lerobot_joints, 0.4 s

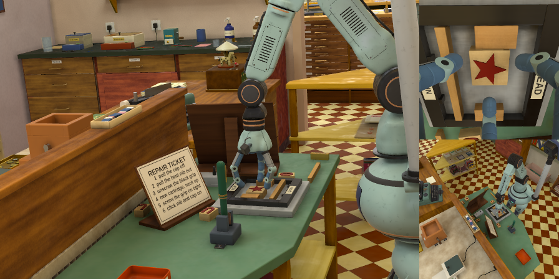R joints -12 22 129 4 22 37, 353 90 63, 0 5 -100, 87 -49 -2, 65, tips 0 -41 147, 35 20 146, -35 20 146. Torso joints 299. Base. Camera -141 1678 650, 35 -90 -26, -94 -34 -8
{"j1.pos": -11.8, "j2.pos": 22.1, "j3.pos": 129.4, "j4.pos": 4.2, "j5.pos": 21.8, "j6.pos": 37.5, "grip.pos": 46, "thumb_x.pos": 0.0, "thumb_y.pos": -40.7, "thumb_z.pos": 146.5, "index_x.pos": 34.8, "index_y.pos": 20.3, "index_z.pos": 146.2, "middle_x.pos": -34.6, "middle_y.pos": 20.4, "middle_z.pos": 146.3, "t1.pos": 299.2, "forward.pos": 0.0, "left.pos": 0.0, "turn_left.pos": 0.0}

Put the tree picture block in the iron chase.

{"j1.pos": -8.5, "j2.pos": 10.7, "j3.pos": 129.6, "j4.pos": 0.3, "j5.pos": 28.5, "j6.pos": 30.4, "grip.pos": 46, "thumb_x.pos": 0.0, "thumb_y.pos": -41.2, "thumb_z.pos": 146.5, "index_x.pos": 35.0, "index_y.pos": 20.8, "index_z.pos": 146.2, "middle_x.pos": -34.8, "middle_y.pos": 20.3, "middle_z.pos": 146.2, "t1.pos": 299.2, "forward.pos": 0.0, "left.pos": 0.0, "turn_left.pos": 0.0}
